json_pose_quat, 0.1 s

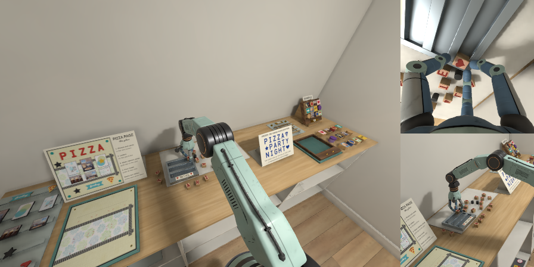R 663 15 53, 1 1 -100, 100 -3 1, 31, tips 0 -43 147, 12 7 147, -12 7 147. Base. Camera 49 177 736, 73 -30 -62, -38 -93 0
{"arm": {"position": [0.663, 0.015, 0.053], "rotation": [0.002, 0.717, 0.697, 0.006], "gripper": 0.031, "thumb": [0.000, -0.043, 0.147], "index": [0.012, 0.007, 0.147], "middle": [-0.012, 0.007, 0.147]}, "base": [0.000, 0.000, 0.000]}

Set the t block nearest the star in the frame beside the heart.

{"arm": {"position": [0.656, 0.000, 0.063], "rotation": [0.002, 0.757, 0.654, 0.006], "index": [0.012, 0.007, 0.146]}}
